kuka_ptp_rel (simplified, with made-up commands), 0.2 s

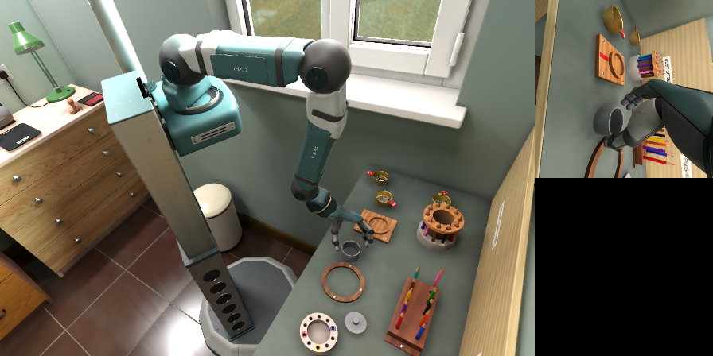R joints 52 82 114 -62 -44, 315 -341 46, -15 -48 -87, 95 -31 0, 68, tips 15 5 125, 21 88 126, 4 88 125. Torso joints 980. Base. Camera -44 -743 850, 23 69 -69, 89 -44 -13

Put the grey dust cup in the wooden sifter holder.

PTP_REL {A1 0.37, A2 1.71, A3 -2.00, A4 0.31, A5 -0.02}
GRIP(61.4)
SET_thumb({thumb_x 0.0, thumb_y 1.9, thumb_z 0.0})
SET_index({index_x 0.0, index_y -2.1, index_z 0.0})
SET_middle({middle_x 0.0, middle_y -2.6, middle_z 0.0})
